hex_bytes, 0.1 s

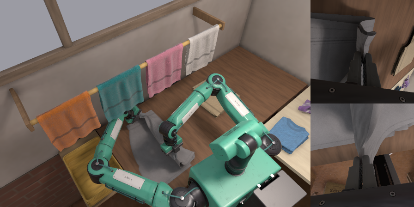R 60 1108 564, 16 97 -20, 80 -1 60, 3. L -129 1166 892, 57 70 43, 56 -71 43, 5. Base. Camera 1258, -3 76 65, 100 4 0

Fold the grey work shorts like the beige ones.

80578F825800800800F668007C67DA800800800F91800800800
